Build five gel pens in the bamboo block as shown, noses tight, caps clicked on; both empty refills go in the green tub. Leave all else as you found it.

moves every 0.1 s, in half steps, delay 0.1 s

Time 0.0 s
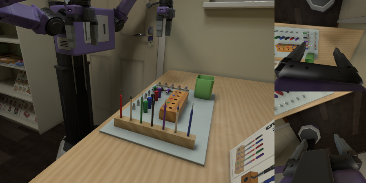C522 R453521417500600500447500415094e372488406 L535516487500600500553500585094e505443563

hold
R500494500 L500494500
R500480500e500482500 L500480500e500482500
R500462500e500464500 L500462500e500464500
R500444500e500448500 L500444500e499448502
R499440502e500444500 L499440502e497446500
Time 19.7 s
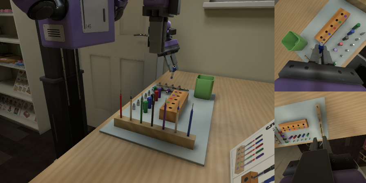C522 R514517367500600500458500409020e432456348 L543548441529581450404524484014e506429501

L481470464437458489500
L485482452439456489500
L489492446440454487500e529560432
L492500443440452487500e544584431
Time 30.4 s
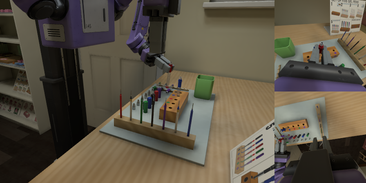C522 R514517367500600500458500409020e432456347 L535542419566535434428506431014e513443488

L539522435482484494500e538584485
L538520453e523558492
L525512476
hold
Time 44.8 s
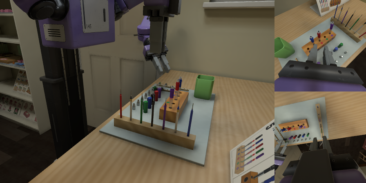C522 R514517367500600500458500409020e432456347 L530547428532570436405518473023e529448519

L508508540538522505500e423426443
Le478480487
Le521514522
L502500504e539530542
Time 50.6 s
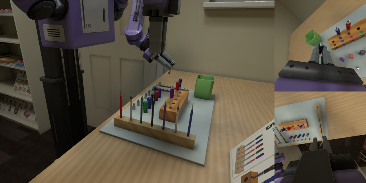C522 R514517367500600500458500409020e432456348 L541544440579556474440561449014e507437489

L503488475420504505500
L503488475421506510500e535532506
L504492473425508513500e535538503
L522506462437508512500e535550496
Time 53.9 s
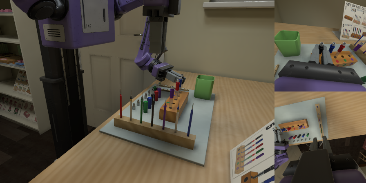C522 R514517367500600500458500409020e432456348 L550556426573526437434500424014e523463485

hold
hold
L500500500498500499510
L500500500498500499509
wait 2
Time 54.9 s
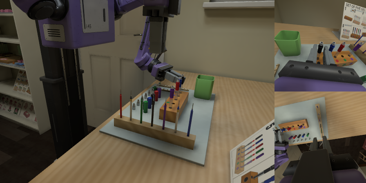C522 R514517366500600500458500409020e432456348 L549556427573525437434500424023e523462485

L448458552527524507500
L460462545542536510500
L472470536551544512500
L480478532557548513500e463396587
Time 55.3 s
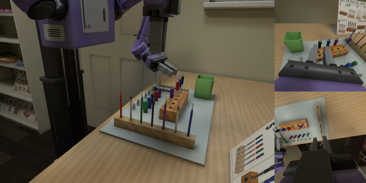C522 R514517367500600500458500409020e432456348 L541549435564536433426508433023e523450495

L480484532560548513500
L478492534561548514500
L477502535564544514500
L476512537567542513500
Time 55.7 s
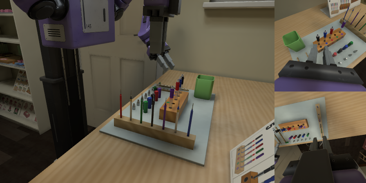C522 R514517367500600500458500409020e432456347 L537546440541564435410520462023e515433508

L473522537569540510500
L471530538569538510500
L471534538569538507503
L473536537569538507500
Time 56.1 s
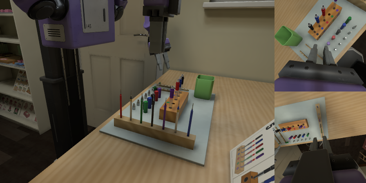C522 R514517367500600500458500409020e432456348 L533549447523588458403523495023e503426503

L477532535561532507500e456516427
L487520522541520505500e482514460
Le505506493
Le518502513
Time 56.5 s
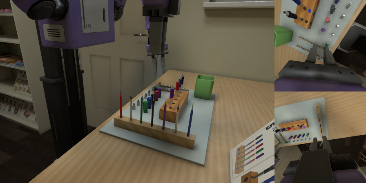C522 R514517366500600500458500409020e432456348 L528555453513598489404516522026e495427491

L497504508509504501500
L487514518529516504500e507514483
L483518524542524503500e510522473
L487516518535518503500e524520487
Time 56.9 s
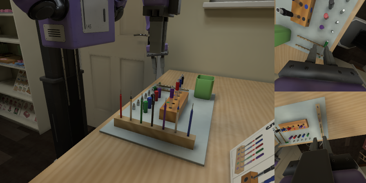C522 R514517367500600500458500409020e432456348 L528556454512599496404513526026e497428491

L494506508516508502500e533514512
Le542510527
L497512508509506501500e537518514
L491534516523514502500e526536477
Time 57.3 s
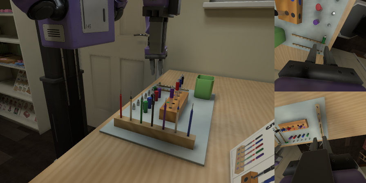C522 R514517366500600500458500409020e432456347 L526558456511599510407507536026e502431491

L490554517530516502500e516550450
L492558511
L497544505509504501500
L499524502
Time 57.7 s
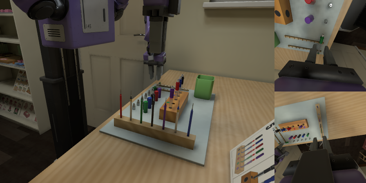C522 R514517366500600500458500409020e432456348 L525565459511597523410500543026e506439486

hold
hold
hold
hold
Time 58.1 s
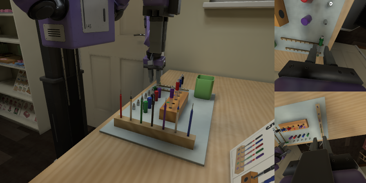C522 R514517367500600500458500409020e432456348 L525568459511597523410500543026e507441484

L499512502
L499524504
L499540504
L499544502e511534481
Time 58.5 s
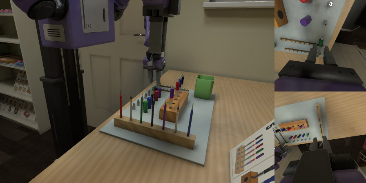C522 R514517367500600500458500409020e432456348 L524570459511597523410500543026e507442483

L500540500e513532485
L500532500e511526488
L500520500e504514491
Le501508496
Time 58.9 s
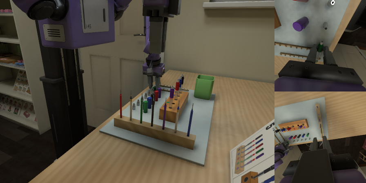C522 R514517366500600500458500409020e432456348 L524577460511597523410500543026e509447480

hold
L500498500501500498474
hold
hold
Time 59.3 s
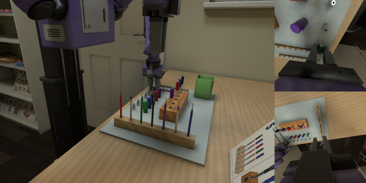C522 R514517367500600500458500409020e432456348 L524578459511597523410500543014e509448479

hold
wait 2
L500480500
L501456498494498501500
L508436486477490498500
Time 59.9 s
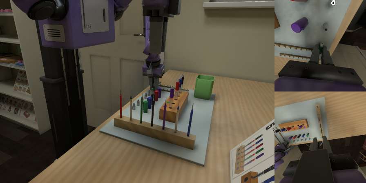C522 R514517366500600500458500409020e432456348 L524577459512596524410500543014e508448479

L515430472458478497500
L523432460443470497500e476430554
L527434455436466496500e469436547
L531436453433464494500e468446541
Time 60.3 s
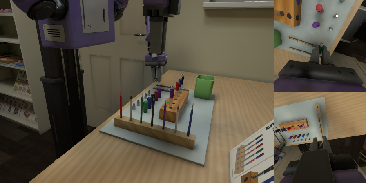C522 R514517367500600500458500409020e432456348 L527565454512599500405511530014e506437488

L532434452431462493500
L531434453431462493500e499470556
L531434453431464493500
L529440449434462492500
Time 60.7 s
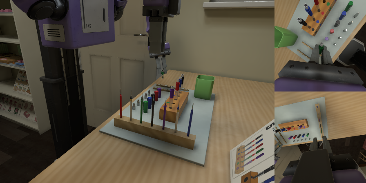C522 R514517366500600500458500409020e432456347 L532553446519591463402521500014e502428496

L523446440435462491500
L509458425435458491500
L497470414437456489500e512534449
L486482402438454488500e519556425
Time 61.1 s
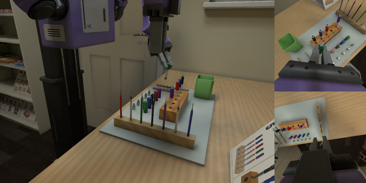C522 R514517367500600500458500409020e432456348 L536544435536570438407520468014e505428501

L478492393440452484500e532582417
L471500389442452485500e536606408
L471506389443452487500e533624408
L489512394454460489500e532624427
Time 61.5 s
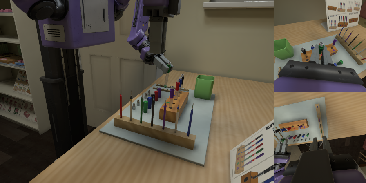C522 R514517367500600500458500409020e432456348 L533542416560541432423510438014e509440487

L513520406467472491500e535618454
L532522427481486496500e539594486
L535520451491496499500e538568505
L523512475e528538513
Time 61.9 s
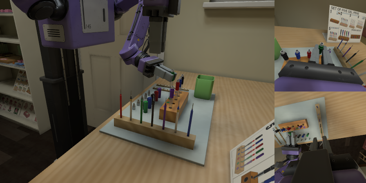C522 R514517366500600500458500409020e432456347 L536545401573526437435500424014e515460478

hold
L499502494
hold
hold
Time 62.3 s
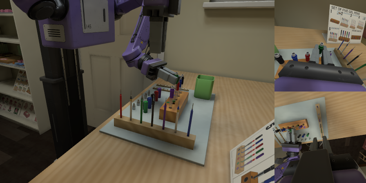C522 R514517367500600500458500409020e432456348 L538546399573526437435500424014e519465479

hold
L498502499499500502500e507506505
L498504499e511512508
L498508499e513518506
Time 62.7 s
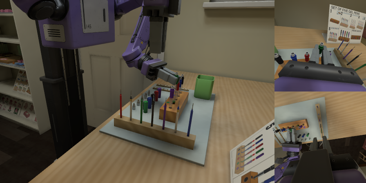C522 R514517367500600500458500409020e432456348 L538547399573526437434499424014e519465479

L498510499e509518504
L498512499
L498514499
L500514500
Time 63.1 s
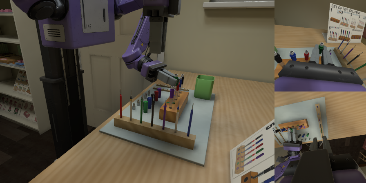C522 R514517367500600500458500409020e432456348 L537549398573526437435499424014e521468480

L500514500e506516502
L499514502499500502500e508520503
L499514502e506518502
L500514500e504516501
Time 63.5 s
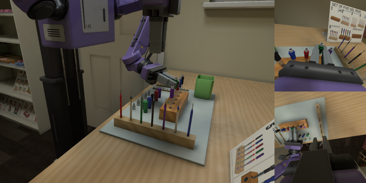C522 R514517367500600500458500409020e432456348 L537551398573526437435499424014e521471480

L500514500e503516500
L500514500e504520501
L500512500e507516505
L500514500e503518500
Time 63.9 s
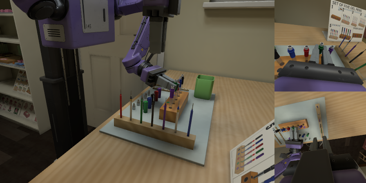C522 R514517367500600500458500409020e432456348 L537554398573526436435499424014e522474480

L500514500e505516503
L500512500
hold
L500502500
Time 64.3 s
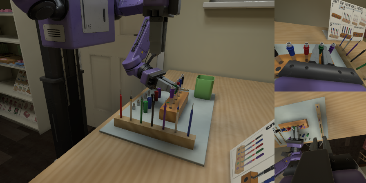C522 R514517367500600500458500409020e432456348 L537556398573526436435498424014e523477481

hold
hold
L500500500500500500510
L500500500500500500509
hold
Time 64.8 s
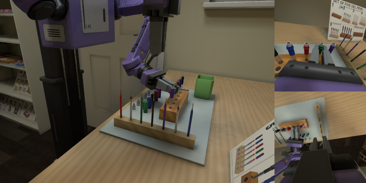C522 R514517367500600500458500409020e432456348 L537556398573526436435498424024e523477481

hold
L494498505
L481496516
L472494536
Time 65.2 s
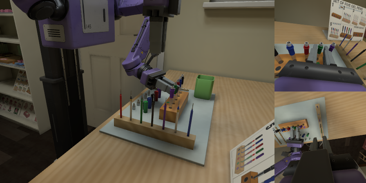C522 R514517367500600500458500409020e432456348 L537556399573526436435498424023e523477481

L469492564
R500506500 L486494588500500497500
R500522500 L515496604
R498548499 L540500609498500496500
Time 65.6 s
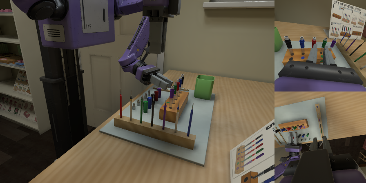C522 R514517366500600500458500409020e432456348 L533555410573525436434499425023e523473482

R498578496500502500500 L555500613e524468549
R496598495 L556502614e519470546
R496606492 L556500614498498496500
R496598495e510538490 L555502613
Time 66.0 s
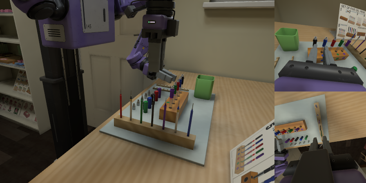C522 R514531366500600500457500410020e433460346 L542555430573524436434499425023e527467490

R497578498e510534493 L555500613
R500552500 L553502612500500497500
R500524500 L554502607
R500508500 L548502595
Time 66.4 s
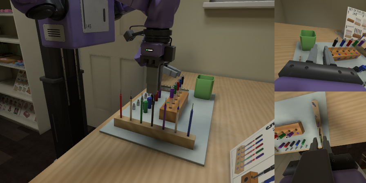C522 R513544365500600500457500410020e435466345 L551555450573522436434500425023e531463499

L537500573498498499500e508494530
L522500548
L511500525
hold
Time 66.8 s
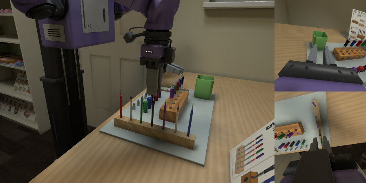C522 R513544365500600500457500410020e435466345 L557555462574521436434499425023e532462505

hold
hold
R500512503500502500500
R502524501
R502540501
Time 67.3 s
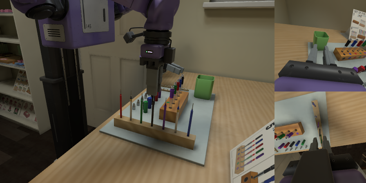C522 R513545365500600500457500410020e435466345 L558555463574521436435500424023e533461506

R502544501
R500542500
R500532500
R500520500
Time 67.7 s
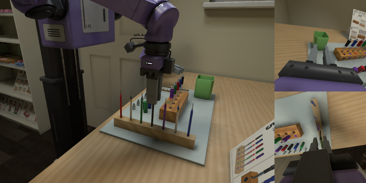C522 R514552365500600500456500410020e438468345 L558555463574521436435500424023e533462506

R500508500
hold
R500500500500500500480
hold
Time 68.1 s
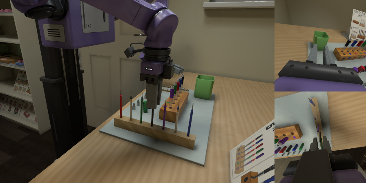C522 R514555365500600500456500410020e438469345 L558555463574521436435500424023e533462506

hold
hold
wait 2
R499478502
R500452503e488488499
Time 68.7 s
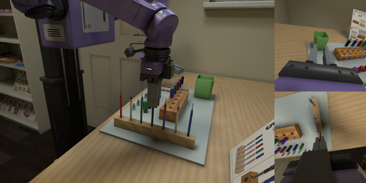C522 R514555365500600500456500410005e438469345 L558555463574521436435500424023e533462506

R504416508e486474502
R510394517e494464508
R524388542e515450520
R538396567e538444532
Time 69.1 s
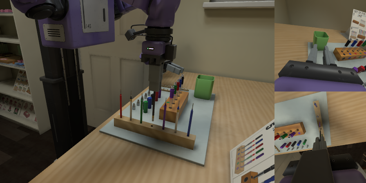C522 R515540367501600500456500410005e436465345 L557555463574521436435500424023e533462506

R551408588e559446542
R556420597e566450549
R561438605e575458556
R564458610e581468562
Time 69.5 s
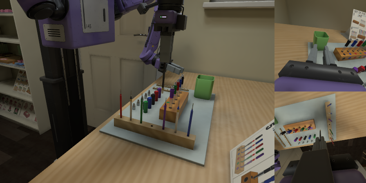C522 R523524382500600499456499410005e444455352 L558555463574521436435500424023e533461506

R568478615e586478569
R568492618e587490574
R569500620e585498580
R570500619e581504587
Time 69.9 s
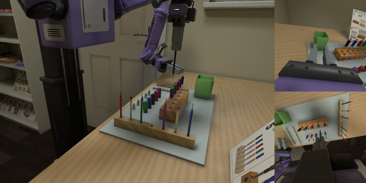C522 R535520402499600499456499410005e459451364 L558555463574521436435500424023e533462506

R567500616e575508591
R563502608e567514589
R547510582
R532518552
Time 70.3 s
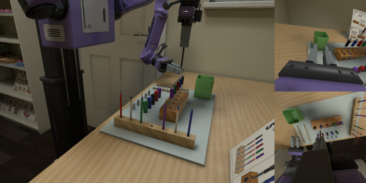C522 R547520422499600499456499410005e473452380 L558555463574521436435500424023e532461506

R515516520
R505508506
hold
hold
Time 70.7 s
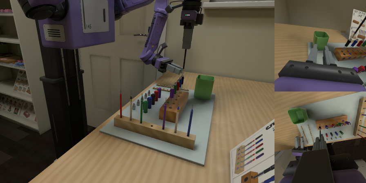C522 R549522427500600500456500410005e477454386 L558555463574521436435500424023e532462506

R500500500
hold
R500504500
R499506502
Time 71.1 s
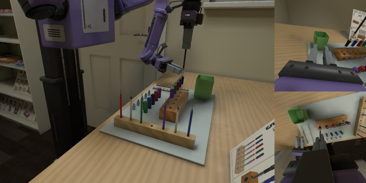C522 R549522427500600500456500410005e477454386 L558555463574521436435500424023e532462506

R499510502
R499512502
R499514502
R500510500
